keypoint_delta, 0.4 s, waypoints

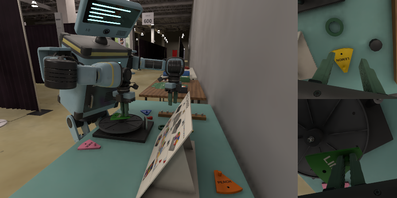R -128 303 801, 1 100 2, 87 0 -49, 10. L 141 273 908, -1 100 0, 63 1 78, 46. Base. Camera 433, 0 27 96, 100 0 0

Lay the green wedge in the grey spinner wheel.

R489496550520499508482501500 L500499500500501500500501500
